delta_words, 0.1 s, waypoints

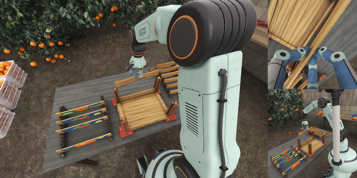R 24 478 481, 1 100 -7, -37 7 93, 2, tips 0 -14 146, 6 4 145, -5 4 146. Base. Head -18 52. Camera 721, 0 79 62, 100 0 0

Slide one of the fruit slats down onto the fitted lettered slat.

R right 3 down 16 away 1 cw 1 close 2t500513493i486491490m514491489 B500499500 E504499
